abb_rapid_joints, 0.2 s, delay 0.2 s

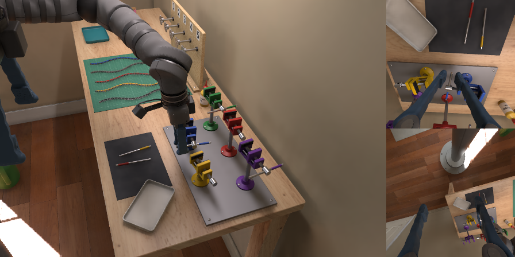R joints 111 34 -75 125 -104 125 -135, 327 -94 364, 0 0 -100, -14 99 0, 124. L joints 82 31 -93 89 -132 96 -142, 592 142 73, 11 1 -99, -14 99 0, 22. Camera 540 -472 677, 10 74 -66, 99 -10 4
T_ROB_R: MoveAbsJ [111.2,33.8,-75.5,125.2,-103.6,124.6,-135.1], vmax, fine, tool0;
T_ROB_R: g_MoveTo 124.0;
T_ROB_L: MoveAbsJ [81.9,31.1,-93.2,88.9,-131.5,95.9,-141.8], vmax, fine, tool0;
T_ROB_L: g_MoveTo 22.1;

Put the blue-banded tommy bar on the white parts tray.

T_ROB_L: g_MoveTo 0.1;
